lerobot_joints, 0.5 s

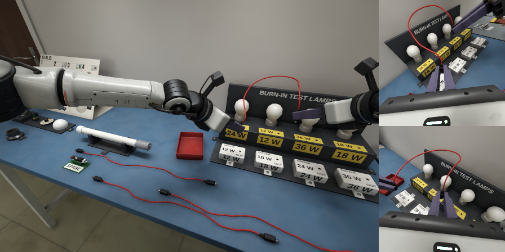R joints 113 51 -113 93 -99 31 25, 686 -212 190, 75 34 -56, 44 -90 5, 12. L joints 106 28 -110 91 -99 25 27, 634 -29 153, 56 -60 -57, -75 -66 -3, 12. Torso joints 264. Base. Camera 156 20 453, 82 19 -55, 22 -97 0
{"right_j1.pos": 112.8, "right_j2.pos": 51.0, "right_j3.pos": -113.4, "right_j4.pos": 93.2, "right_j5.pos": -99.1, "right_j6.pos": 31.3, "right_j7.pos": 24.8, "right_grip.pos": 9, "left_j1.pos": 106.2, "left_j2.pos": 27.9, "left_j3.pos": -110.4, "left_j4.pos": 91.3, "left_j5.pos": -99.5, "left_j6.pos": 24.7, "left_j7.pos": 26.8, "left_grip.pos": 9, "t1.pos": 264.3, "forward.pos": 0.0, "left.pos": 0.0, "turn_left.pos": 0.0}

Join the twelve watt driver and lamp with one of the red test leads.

{"right_j1.pos": 102.5, "right_j2.pos": 43.4, "right_j3.pos": -111.9, "right_j4.pos": 83.7, "right_j5.pos": -113.2, "right_j6.pos": 22.4, "right_j7.pos": 38.9, "right_grip.pos": 0, "left_j1.pos": 96.3, "left_j2.pos": 25.8, "left_j3.pos": -108.0, "left_j4.pos": 88.9, "left_j5.pos": -122.6, "left_j6.pos": 20.3, "left_j7.pos": 44.7, "left_grip.pos": 0, "t1.pos": 264.3, "forward.pos": 0.1, "left.pos": 0.0, "turn_left.pos": 0.0}
